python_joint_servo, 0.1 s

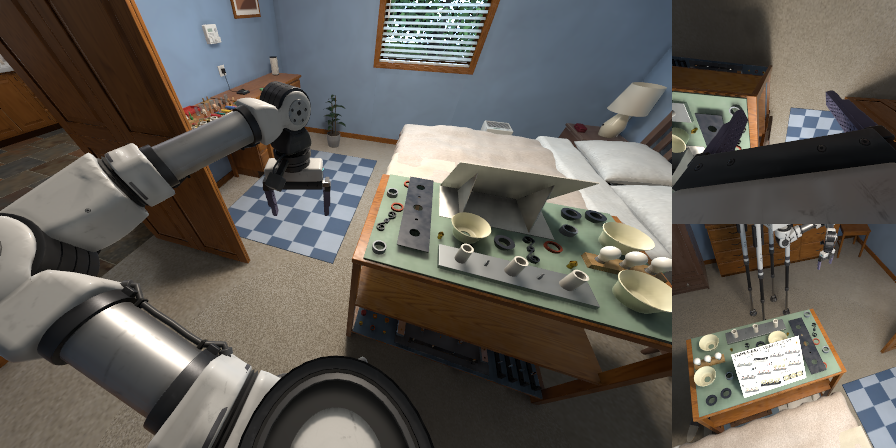R joints -72 109 73 113 65 97 135, 647 84 314, 0 0 -100, 0 100 0, 110. Torso joints 666. Base. Head 0 45. Camera 249 3 661, 71 0 -70, 0 -100 0
arm.servo_j([-1.263, 1.911, 1.274, 1.967, 1.140, 1.696, 2.359])
arm.gripper.move(0.110)
torso.move(0.666)
base.move(0.000, 0.000, 0.000)
head.move(-0.001, 0.784)

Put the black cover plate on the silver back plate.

arm.servo_j([-1.257, 1.912, 1.277, 1.965, 1.141, 1.696, 2.356])
base.move(0.020, -0.019, -0.056)
